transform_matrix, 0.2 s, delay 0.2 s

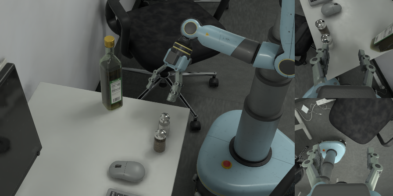R 516 -241 959, 0 0 -100, 0 -100 0, 104. L 310 405 861, 17 67 -72, 97 -24 0, 74. Camera -50 1356 1870, 27 -65 -71, -91 -41 2
right matrix: 1.000 0.000 0.000 0.516 0.000 -1.000 -0.001 -0.241 0.000 0.001 -1.000 0.959; gripper: 0.104
left matrix: 0.179 0.970 0.166 0.310 0.702 -0.244 0.670 0.405 0.690 -0.003 -0.724 0.861; gripper: 0.074

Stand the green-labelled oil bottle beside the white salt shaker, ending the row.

right matrix: 1.000 0.000 0.001 0.516 0.000 -1.000 0.000 -0.241 0.001 0.000 -1.000 0.959
left matrix: 0.309 0.866 0.392 0.392 0.544 -0.499 0.674 0.386 0.780 0.005 -0.626 0.888; gripper: 0.104
